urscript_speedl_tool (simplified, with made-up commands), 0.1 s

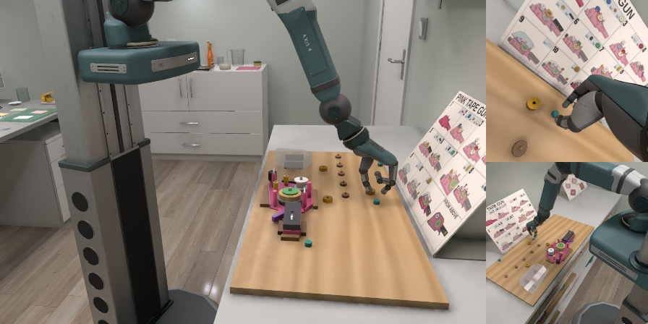R 326 436 916, 0 100 0, 96 0 -26, 10, tips 16 28 123, 16 62 124, 6 44 73. Base. Camera 493, -1 36 93, 100 3 0

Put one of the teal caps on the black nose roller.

speedl(in_tool([-0.002, 0.000, 0.054, 0.00, 0.00, 0.00]), a=5)
rq_move(252)
set_thumb([-0.005, -0.045, 0.009])
set_index([-0.009, 0.047, 0.009])
set_middle([0.000, 0.000, 0.023])
set_base([0.000, 0.000, 0.00])
